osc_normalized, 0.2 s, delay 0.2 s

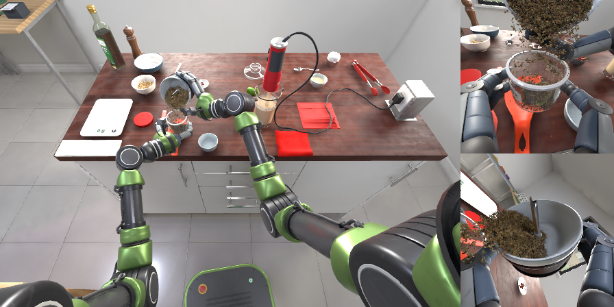R 713 78 208, 66 74 13, 20 -34 92, 98, tips 0 -57 145, 12 59 146, -12 58 146. L 658 102 103, 91 -30 -29, -31 -95 0, 68, tips 0 42 145, 12 -43 146, -12 -43 147. Base. Head -9 56. Camera 105 -10 696, 55 -8 -83, -15 -99 0

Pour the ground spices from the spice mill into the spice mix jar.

[-0.020, 0.006, 0.011, -0.032, -0.062, 0.001, -0.32, 0.000, 0.000, 0.000, 0.000, 0.000, 0.000, 0.000, 0.000, 0.000, 0.000, 0.000, 0.000, 0.000, 0.000, 0.000, 0.16, 0.000, 0.000, 0.000, 0.000, 0.000, 0.000, 0.000, 0.000, 0.000, 0.000, 0.000, 0.000, 0.000, 0.000]
